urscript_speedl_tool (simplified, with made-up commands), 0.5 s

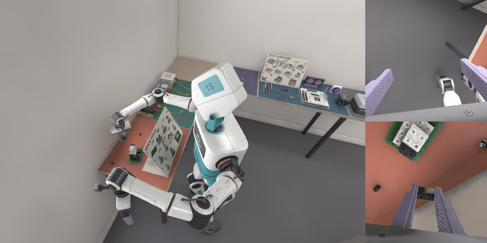R -388 1095 856, -9 98 16, -88 0 -47, 30. L -202 881 309, 0 100 0, -21 0 98, 128. Base. Camera 2029, 3 73 69, 100 -4 0

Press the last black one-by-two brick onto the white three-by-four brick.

right: speedl(in_tool([0.139, -0.024, -0.079, 0.11, 0.02, 0.67]), a=5)
right: rq_move(214)
left: speedl(in_tool([0.000, 0.000, 0.000, 0.00, 0.00, 0.00]), a=5)
left: rq_move(0)
set_base([0.000, 0.000, 0.000])
